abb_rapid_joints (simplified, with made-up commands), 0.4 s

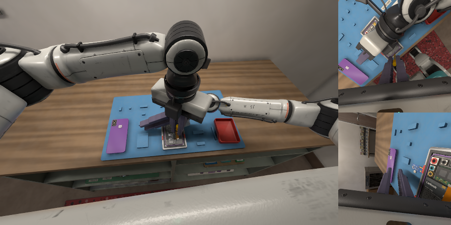R joints 57 43 -86 105 -64 26 -152, 407 51 56, 4 90 -43, -2 -43 -90, 20. L joints 86 3 -81 102 89 -99 63, 331 -62 138, -1 -1 -100, -60 -80 1, 10. Torso joints 402. Base. Head -8 54. Camera 142 -10 501, 58 -8 -81, -13 -99 0
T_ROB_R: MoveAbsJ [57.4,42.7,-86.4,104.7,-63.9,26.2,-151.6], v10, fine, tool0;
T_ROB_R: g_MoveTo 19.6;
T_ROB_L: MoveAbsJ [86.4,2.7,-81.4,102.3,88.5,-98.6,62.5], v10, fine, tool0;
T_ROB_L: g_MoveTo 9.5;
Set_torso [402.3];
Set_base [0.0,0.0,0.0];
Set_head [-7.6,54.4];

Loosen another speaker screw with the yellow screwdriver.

T_ROB_R: MoveAbsJ [56.5,42.4,-86.2,104.0,-63.7,26.3,-152.7], v10, fine, tool0;
T_ROB_L: MoveAbsJ [86.2,2.4,-82.3,102.3,88.2,-98.0,7.3], v10, fine, tool0;
T_ROB_L: g_MoveTo 0.0;
Set_torso [408.1];
Set_head [-7.7,54.4];
